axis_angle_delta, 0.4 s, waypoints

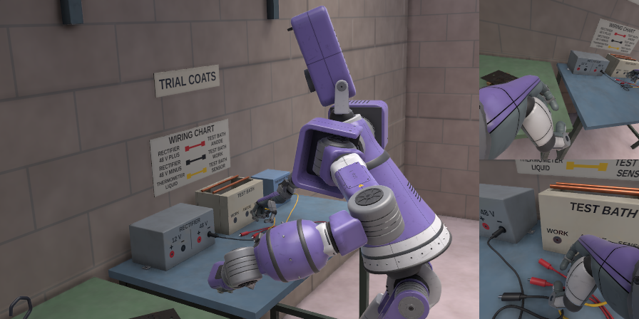R 456 -375 44, 12 49 -87, 97 -25 -1, 13, tips 17 28 106, 17 67 108, 6 44 74, -10 40 66. L 247 394 178, -12 -70 -71, -99 17 0, 13, tips 18 -27 106, 18 -66 108, 6 -44 74, -10 -40 66. Base. Camera -219 1538 784, 36 -91 -23, -93 -35 -5

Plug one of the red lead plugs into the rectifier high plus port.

right position: 0.3 1.6 -1.2; rotation: -0.87 0.34 0.36 5.1; gripper: 0.8; thumb: 0.0 0.2 0.0; index: 0.0 -0.3 0.0; middle: 0.0 0.0 0.0; ring: 0.0 0.0 0.0
left position: 0.0 0.0 0.0; gripper: 1.2; thumb: -0.1 0.0 -0.1; index: 0.0 0.0 0.0; middle: 0.0 0.0 0.0; ring: 0.0 0.0 0.0
base: 0.0 0.0 0.0
